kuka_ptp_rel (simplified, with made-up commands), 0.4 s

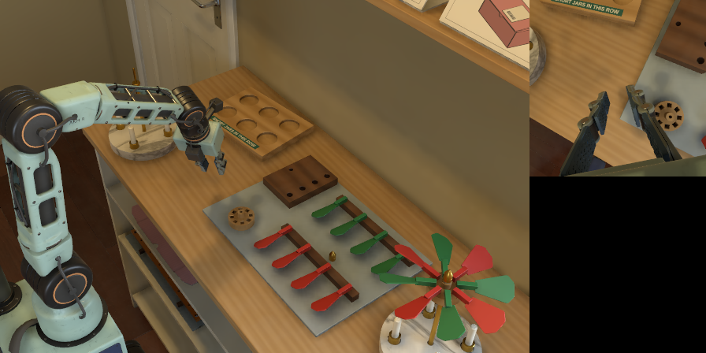R joints -8 0 3 119 19 40 -41, 470 141 980, 32 27 -91, 64 -77 0, 32. Torso joints 242. Base. Camera -91 -937 2019, 41 62 -67, 83 -56 -2

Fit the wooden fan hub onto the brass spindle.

PTP_REL {A1 6.81, A2 2.95, A3 -6.04, A4 1.47, A5 5.51, A6 0.93, A7 -16.55}
